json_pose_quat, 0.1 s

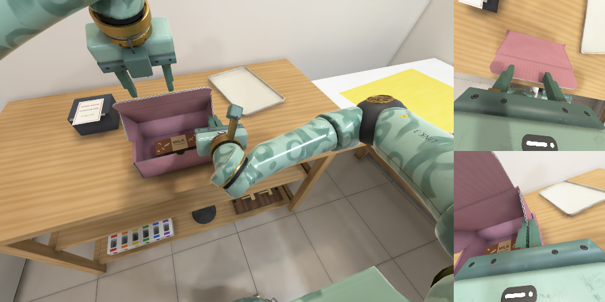R 570 -100 122, 97 -4 -24, -6 -100 -7, 3. L 558 20 253, 35 1 -94, 1 -100 -1, 60. Base. Camera 194 -23 464, 60 -19 -78, -30 -96 0
{"right": {"position": [0.570, -0.100, 0.122], "rotation": [0.010, -0.785, 0.045, -0.617], "gripper": 0.003}, "left": {"position": [0.558, 0.020, 0.253], "rotation": [0.004, -0.984, -0.006, -0.177], "gripper": 0.060}, "base": [0.000, 0.000, 0.000]}

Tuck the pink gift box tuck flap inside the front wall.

{"right": {"position": [0.570, -0.100, 0.123], "rotation": [0.011, -0.783, 0.046, -0.620], "gripper": 0.004}, "left": {"position": [0.543, 0.020, 0.237], "rotation": [0.002, -0.981, -0.005, -0.192]}}
